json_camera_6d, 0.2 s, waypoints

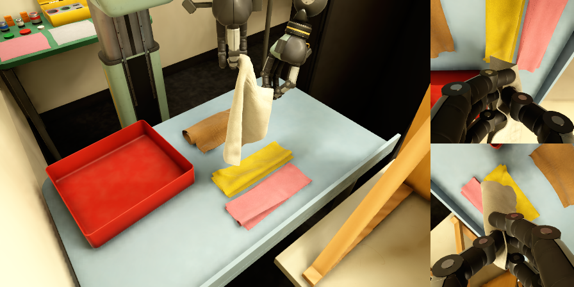R 39 -183 645, 6 74 67, -2 -67 75, 0, tips 0 -6 145, 23 -4 145, 0 9 149, -23 -4 145. L 156 -137 789, -29 87 41, 61 50 -62, 0, tips 0 7 145, 23 4 144, 0 -8 150, -23 4 144. Base. Camera 714, -2 -71 -70
{"right": {"position": [0.039, -0.183, 0.645], "rotation": [-0.998, 0.056, 0.021, -0.022, -0.665, 0.746], "gripper": 0.000, "thumb": [0.000, -0.006, 0.145], "index": [0.023, -0.004, 0.145], "middle": [0.000, 0.009, 0.149], "ring": [-0.023, -0.004, 0.145]}, "left": {"position": [0.156, -0.137, 0.789], "rotation": [0.735, -0.071, 0.674, 0.612, 0.496, -0.616], "gripper": 0.000, "thumb": [0.000, 0.007, 0.145], "index": [0.023, 0.004, 0.144], "middle": [0.000, -0.008, 0.150], "ring": [-0.023, 0.004, 0.144]}, "base": [0.000, 0.000, 0.000]}

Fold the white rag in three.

{"right": {"position": [0.037, -0.180, 0.652], "rotation": [-0.991, 0.124, -0.059, -0.126, -0.656, 0.744], "gripper": 0.000, "thumb": [0.000, 0.004, 0.140], "index": [0.023, -0.004, 0.145], "middle": [0.000, -0.003, 0.144], "ring": [-0.023, -0.005, 0.145]}, "left": {"position": [0.166, -0.156, 0.790], "rotation": [0.755, -0.129, 0.643, 0.609, 0.502, -0.615], "gripper": 0.000, "thumb": [0.000, -0.003, 0.140], "index": [0.023, 0.003, 0.144], "middle": [0.000, 0.005, 0.144], "ring": [-0.023, 0.004, 0.144]}, "base": [0.000, 0.000, 0.000]}
